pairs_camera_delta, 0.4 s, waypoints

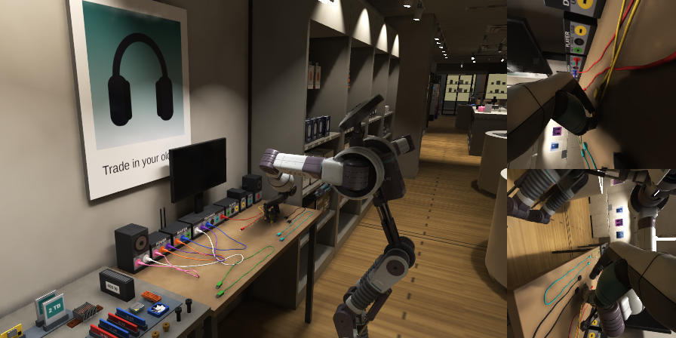R 416 162 2290, -75 66 8, 0 12 -99, 16, tips 21 33 153, 23 84 155, 9 54 92. L 112 311 2164, 0 82 -57, 98 10 14, 1, tips 19 -42 153, 24 -73 156, 9 -54 82. Base. Camera 835, 1 -97 -24

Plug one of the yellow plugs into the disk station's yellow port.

R: position x=+0 y=-1 z=+0 rotation rx=-0.1 ry=+0.0 rz=+0.1 grip=+1 thumb thumb_x=+0 thumb_y=+0 thumb_z=+0 index index_x=+0 index_y=+0 index_z=+0 middle middle_x=+0 middle_y=+0 middle_z=+0 | L: position x=-12 y=-56 z=+6 rotation rx=+0.2 ry=+16.5 rz=+3.8 grip=-1 thumb thumb_x=+3 thumb_y=-7 thumb_z=-2 index index_x=+2 index_y=+10 index_z=-3 middle middle_x=+0 middle_y=-1 middle_z=-3 | base forward=+0 left=-1 turn_left=+0.0
